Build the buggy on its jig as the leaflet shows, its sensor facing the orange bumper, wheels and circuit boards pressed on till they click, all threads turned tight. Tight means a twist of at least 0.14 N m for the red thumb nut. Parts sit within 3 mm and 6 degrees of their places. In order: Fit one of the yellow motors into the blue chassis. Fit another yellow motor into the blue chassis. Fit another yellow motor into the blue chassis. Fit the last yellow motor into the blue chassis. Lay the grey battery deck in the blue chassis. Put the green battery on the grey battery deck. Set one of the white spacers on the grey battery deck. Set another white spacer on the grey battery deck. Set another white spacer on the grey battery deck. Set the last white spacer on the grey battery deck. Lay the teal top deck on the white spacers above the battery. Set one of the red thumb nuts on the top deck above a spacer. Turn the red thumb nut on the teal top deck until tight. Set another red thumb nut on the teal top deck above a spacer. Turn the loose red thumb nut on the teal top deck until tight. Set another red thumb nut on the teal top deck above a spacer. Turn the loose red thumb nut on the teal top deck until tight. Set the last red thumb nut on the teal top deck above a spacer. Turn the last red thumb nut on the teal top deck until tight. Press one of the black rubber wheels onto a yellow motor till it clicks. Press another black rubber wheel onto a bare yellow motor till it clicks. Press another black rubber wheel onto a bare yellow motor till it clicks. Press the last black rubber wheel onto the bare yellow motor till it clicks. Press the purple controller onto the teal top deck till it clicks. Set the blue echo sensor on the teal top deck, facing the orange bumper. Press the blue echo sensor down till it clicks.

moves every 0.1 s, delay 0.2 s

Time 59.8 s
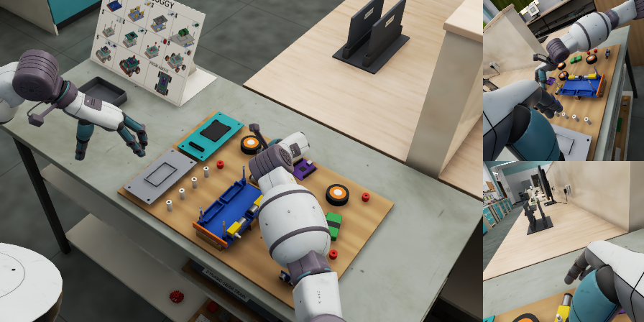C547 R519777519469571564590500543051t521509653i521607655m509554593e533756359 L418737475500600500401500487119t521514652i530370654m506370654e288729469

R499511500e500503499
R500505500
hold
hold
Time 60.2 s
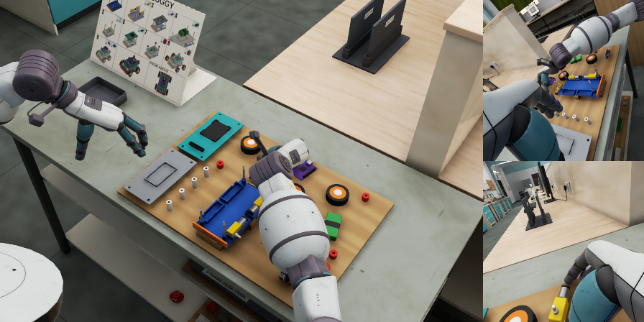C547 R519782519469570564590500543051t521509653i521607655m509554593e533758359 L418737475500600500401500487119t521514652i530370654m506370654e288729469

Rt500502500
Rt500505500i500497500
hold
Rt500505500
Rt500504500i500497500
Rt500504500i500497500
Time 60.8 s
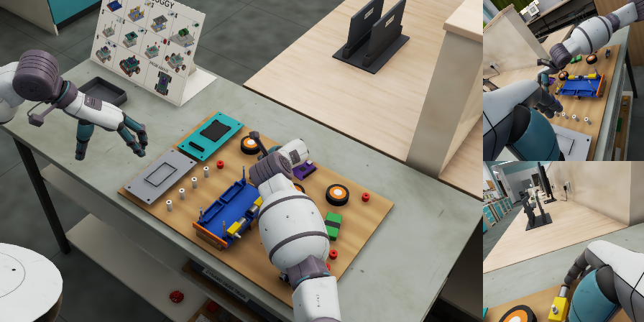C547 R519782519469571564590500543047t521512653i521606655m509554593e533758359 L418737475500600500401500487119t521514652i530370654m506370654e288729469

Rt500504500i500497500
Rt500504500i500496500
Rt500504500
Ri500496500
Rt500503500i500496500
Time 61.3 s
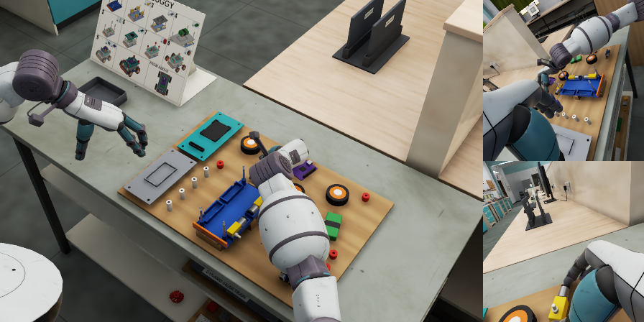C547 R520782519469571564590500543040t522518653i522602655m509554593e533758359 L418737475500600500401500487119t521514652i530370654m506370654e288729469

Rt500499500i500500499
Rt500504499i500495499m500500499
Rt500510499i501490499m500499496
Rt500514498i501487499
Rm500500496
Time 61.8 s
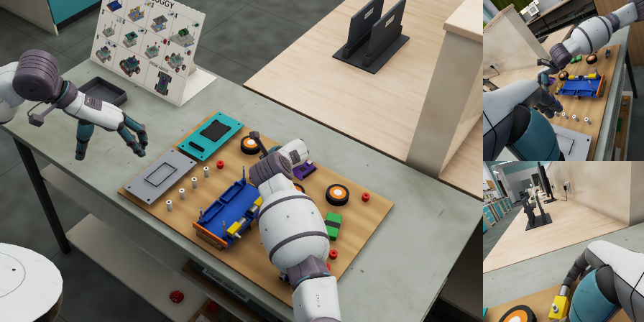C547 R519782519469571564590500543037t522520653i522600654m509554591e533758359 L418737475500600500401500487119t521514652i530370654m506370654e288729469

Rt500515498i501486499m500500496
Rm500500496
Rm500500496
Rm500500496
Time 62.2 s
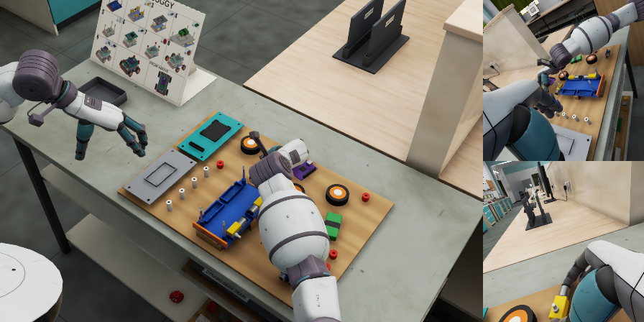C547 R519782519469571564590500543036t522521653i522600654m509554587e533758359 L418737475500600500401500487119t521514652i530370654m506370654e288729469

hold
R500500500m500500496
R500497500
R500492500
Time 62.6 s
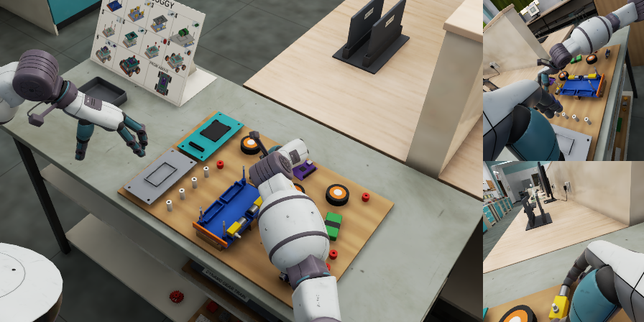C547 R519782519469571564590500543036t521521653i521600654m509554582e533758359 L418737475500600500401500487119t521514652i530370654m506370654e288729469

R500484500m500502498
R500476500
R500470500e502483502
R499467500e502480502
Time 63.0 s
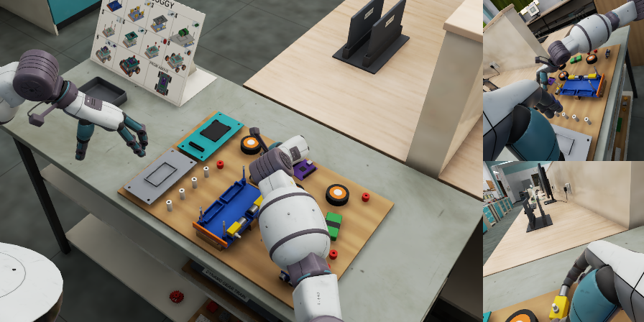C547 R520778519469571564590500543036t521521653i521600654m509555579e533756359 L418737475500600500401500487119t521514652i530370654m506370654e288729469

R500464499e502480502
R500465497498499499500e502481502
R502468490495499497500e504476499
R502473480490498494500
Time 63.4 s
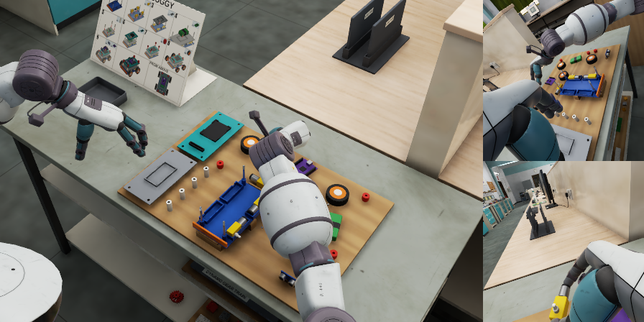C547 R519762518469571563590500544037t521521653i521600654m509556578e534747360 L418737475500600500401500487119t521514652i530370654m506370654e288729469

R503479468484497490500
R503486458479496487500
R504493452475495485500
R504497449473495485500e505464489
